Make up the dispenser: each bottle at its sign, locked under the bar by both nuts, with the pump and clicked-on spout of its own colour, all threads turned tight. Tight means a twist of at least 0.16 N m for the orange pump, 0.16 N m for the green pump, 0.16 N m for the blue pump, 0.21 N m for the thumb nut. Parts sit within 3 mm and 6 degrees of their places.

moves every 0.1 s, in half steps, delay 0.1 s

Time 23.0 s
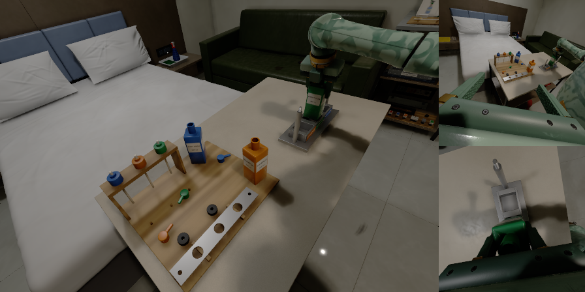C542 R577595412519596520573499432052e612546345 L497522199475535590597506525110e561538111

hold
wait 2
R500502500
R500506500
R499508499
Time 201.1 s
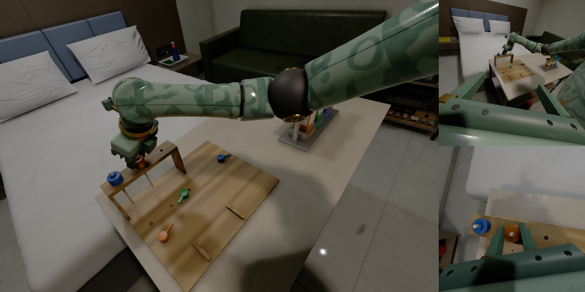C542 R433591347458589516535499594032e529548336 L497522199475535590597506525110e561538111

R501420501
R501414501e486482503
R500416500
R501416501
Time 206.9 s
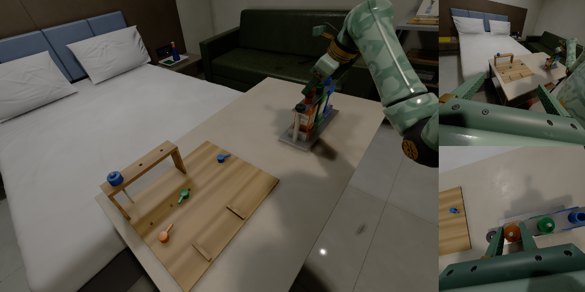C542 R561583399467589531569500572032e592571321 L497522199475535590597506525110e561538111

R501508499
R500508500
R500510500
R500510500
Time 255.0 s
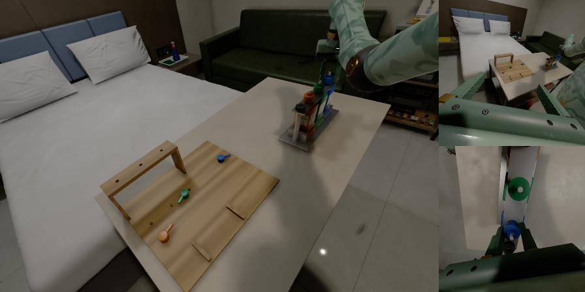C542 R588590424500600500410500543032e573549355 L497522199475535590597506525110e561538111

R501500501500546500500
R500500500501526499500
hold
hold
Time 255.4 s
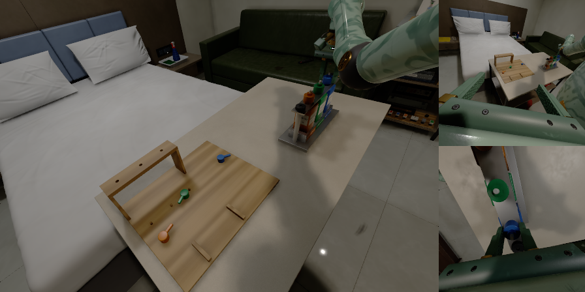C542 R588590424501600499430501571032e570548356 L497522199475535590597506525110e561538111

R501500501501500501500
hold
hold
R501500501503520500500
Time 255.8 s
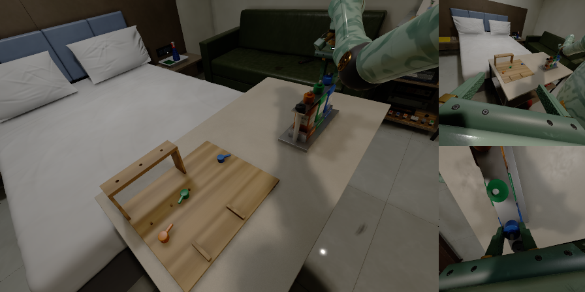C542 R588590424500600499430501572032e570548356 L497522199475535590597506525110e561538111

R501500501503538500500
R501500501501548501500
R501500501501544501500
R501500501501530501500
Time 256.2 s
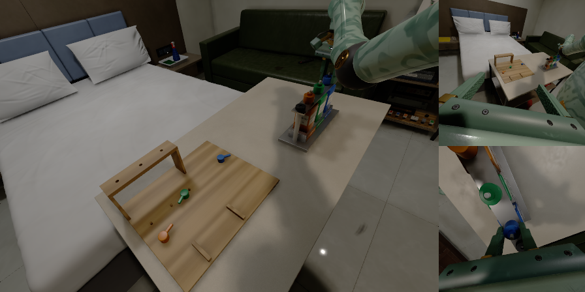C542 R588590424501600499447501585032e568547356 L497522199475535590597506525110e561538111

hold
hold
R501500501503500500514
hold
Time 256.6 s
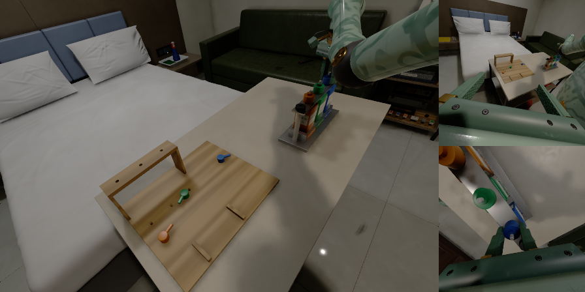C542 R588590424500600499458501591032e567547356 L497522199475535590597506525110e561538111

hold
R500500500
R500498500500494500500
R500498500500458500500e518506498
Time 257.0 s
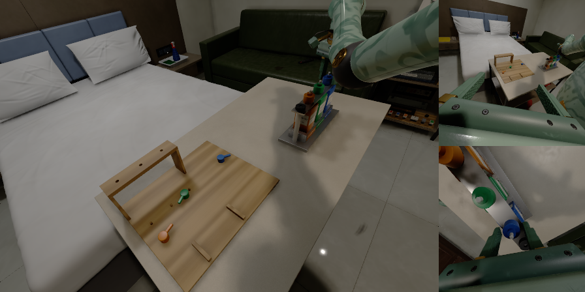C542 R588590424501600500458500591046e567547356 L497522199475535590597506525110e561538111

R500496500499418499500
R500496500499398499500
R500496500500394500500
R500496500500392500500
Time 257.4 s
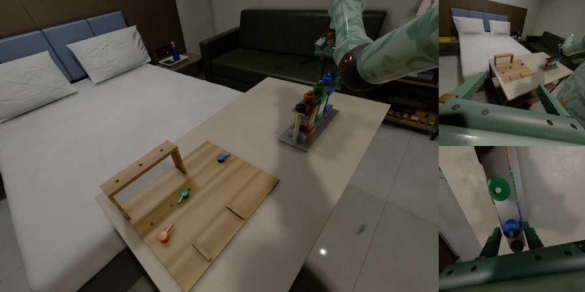C542 R588589424501600500415501553046e572549355 L497522199475535590597506525110e561538111

R500496500499392499500e537504496
R500496500499394499500
R501496499499394499500
R500496500500394500500
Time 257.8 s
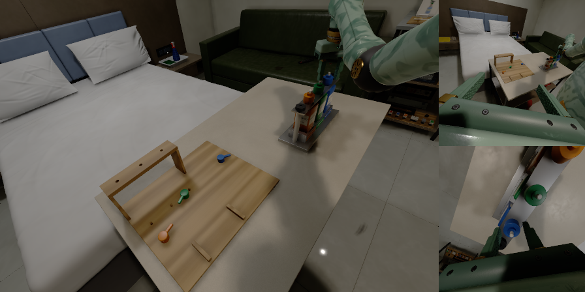C542 R588588424501600500402501478046e580549354 L497522199475535590597506525110e561538111

R500496500500394500500
R500496500500394500500
R500496500499394499500
R500496500499394499500
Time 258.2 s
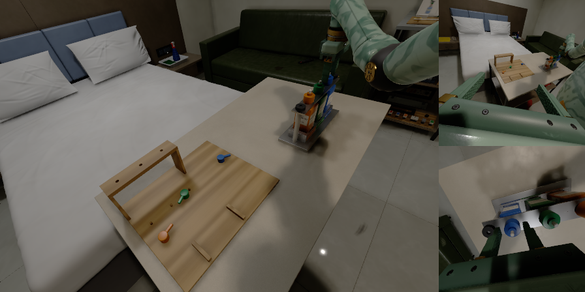C542 R588588424501600500445501416046e586549354 L497522199475535590597506525110e561538111

R499496499500394500500
R500496500500394500500
R500494500500392500500
R500496500499392499500
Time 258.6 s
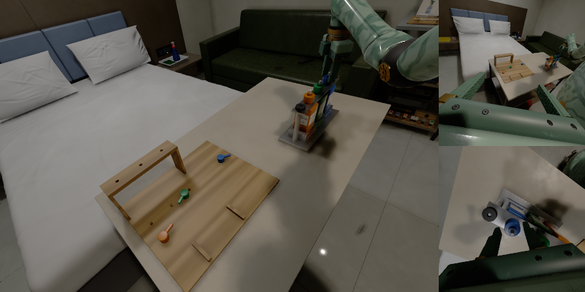C542 R588587424501600500510500400046e591548353 L497522199475535590597506525110e561538111

R500492500499400499500
R500474500500438500500
R497452500501476501500
R486430501507498501500e507488507
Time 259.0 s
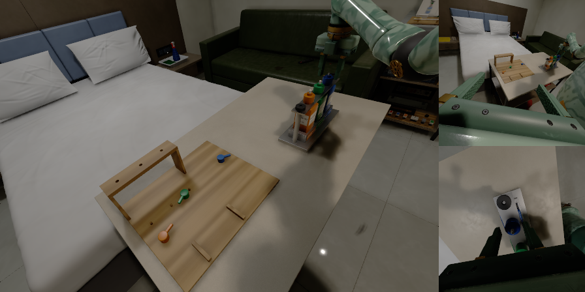C542 R588584424501600500569499427046e595545354 L497522199475535590597506525110e561538111

R468418503514504499500e529476507
R439422504523506499500e540472504
R414436505528508502500e520484502
R398452504533510506500e492506500
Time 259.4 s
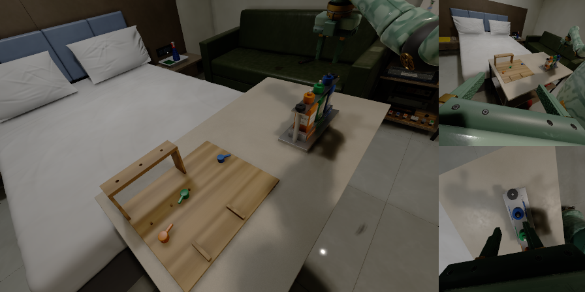C542 R581569425501599510568507427046e600541355 L497522199475535590597506525110e561538111

R390462505534512510500e474518498
R385472501535512516500e470524494
R385480495532510518500e468526490
R387492483526510522500
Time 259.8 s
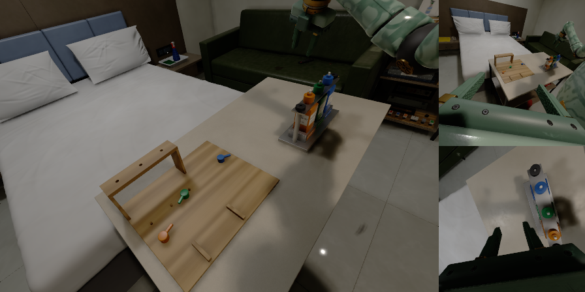C542 R559561426498594534562528427046e596543355 L497522199475535590597506525110e561538111

R389502476519510523500
R392516466509508522500
R396528459499508521500
R403538452495508520500
